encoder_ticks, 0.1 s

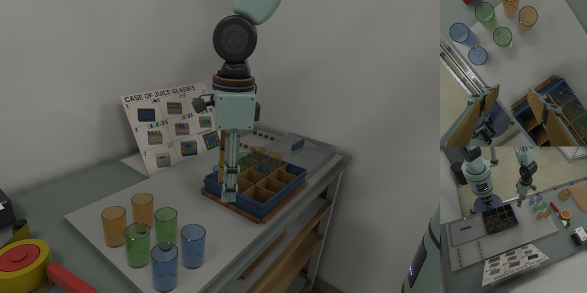R joints -29 28 124 -3 28 -13, 563 287 994, 1 -2 -100, 70 -71 2, 76. Torso joints 151. Camera 202 780 1363, 57 -72 -40, -77 -64 5
1718,2372,3459,2016,2364,1897,76,151

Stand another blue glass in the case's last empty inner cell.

1671,2384,3434,2046,2374,1915,76,151
